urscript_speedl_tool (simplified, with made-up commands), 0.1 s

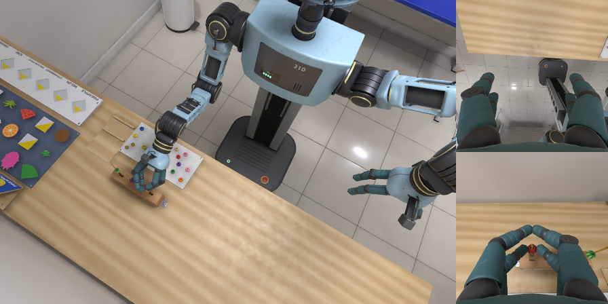R -214 910 244, -43 54 -72, -86 0 51, 0, tips 19 -6 130, 19 7 130, -19 14 131, -19 -15 131. L 388 623 148, 0 100 0, -89 0 46, 112, tips 19 66 131, 19 -66 131, -19 -66 131, -19 66 131. Base. Camera 1078, 6 93 37, 100 -6 0

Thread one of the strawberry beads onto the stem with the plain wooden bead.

right: speedl(in_tool([-0.049, 0.002, 0.041, 0.00, 0.00, 0.00]), a=5)
right: rq_move(255)
right: set_thumb([0.000, 0.000, 0.000])
right: set_index([0.000, 0.000, 0.000])
right: set_middle([0.000, 0.000, 0.000])
right: set_ring([0.000, 0.000, 0.000])
left: speedl(in_tool([0.000, 0.000, 0.000, 0.00, 0.00, 0.00]), a=5)
left: rq_move(0)
left: set_thumb([0.000, 0.000, 0.000])
left: set_index([0.000, 0.000, 0.000])
left: set_middle([0.000, 0.000, 0.000])
left: set_ring([0.000, 0.000, 0.000])
set_base([0.000, 0.000, 0.00])
